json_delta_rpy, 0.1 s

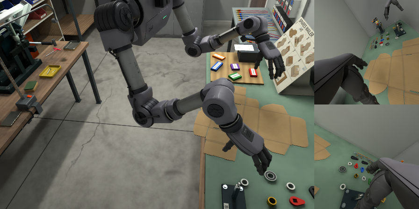R 535 -317 1051, 0 0 -100, 100 0 0, 96, tips 15 -12 123, 26 105 124, 5 106 125, -16 106 122, -40 102 103. L 525 217 1032, 12 -10 -99, -73 66 -16, 96, tips 15 12 123, 26 -105 124, 5 -106 125, -16 -106 122, -40 -102 103. Base. Camera 510 -799 1660, -37 64 -67, 89 46 -5

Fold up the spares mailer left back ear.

{"left": {"position": {"x": 0.0, "y": -0.1, "z": -8.0}}}
